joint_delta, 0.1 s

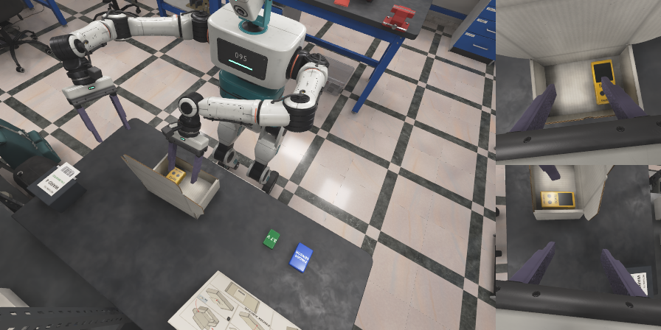R joints 95 49 -76 81 -79 85 -47, 580 -238 206, 24 37 -90, 96 -22 17, 86. L joints 105 13 -103 91 -101 75 81, 553 12 119, 43 0 -90, 2 -100 0, 85. Torso joints 347. Base. Camera 809 375 847, -48 -22 -85, -50 86 6

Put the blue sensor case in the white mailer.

R501500500500500502500500 L524619477601499485476500 T499 B500500500
